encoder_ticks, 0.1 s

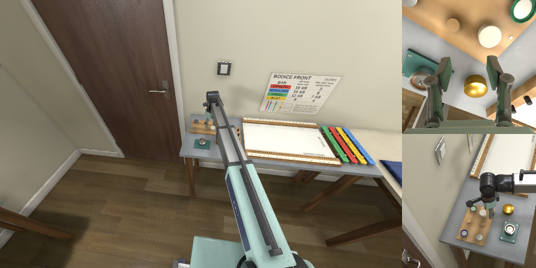R joints -15 91 173 173 0 -91 -21, 826 214 81, 0 0 -100, 60 -80 0, 52. Torso joints 601. Camera 35 180 792, 70 9 -71, 13 -99 0
1873,3087,173,173,2050,1007,1806,52,601

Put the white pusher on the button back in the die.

1891,3085,189,189,2050,1008,1753,52,601
